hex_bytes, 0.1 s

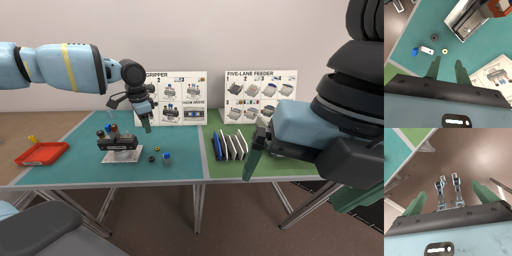R 147 184 100, 0 100 0, 93 0 -37, 110. L -184 311 413, 0 100 0, -55 0 84, 36. Base. Camera 1269, 0 61 79, 100 0 0

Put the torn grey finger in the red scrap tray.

80080080080080080000089E82D75A8007FB8F2AC8800800800
